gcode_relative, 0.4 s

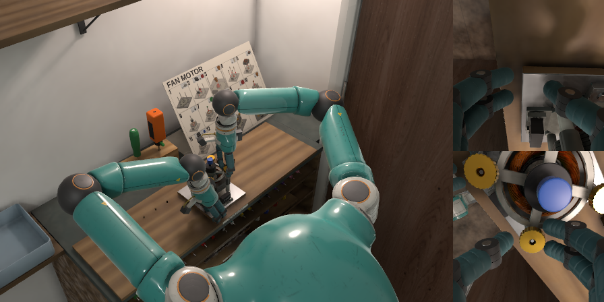R 479 -122 132, 0 -1 -100, 94 -33 0, 27, tips 0 -23 145, 12 21 146, -12 22 146. L 425 -31 42, 8 -28 -96, 98 19 3, 27, tips 0 23 145, 12 -21 146, -12 -22 146. Base. Camera -371 440 1046, 64 -42 -64, -56 -83 -1

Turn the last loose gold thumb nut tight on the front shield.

T1 G91 G1 X0.1 Y-1.2 Z-0.9 A0.0 B-0.1 C9.8 S27.5
T2 G91 G1 X0.0 Y0.0 Z0.0 A0.0 B0.0 C0.0 S28.4
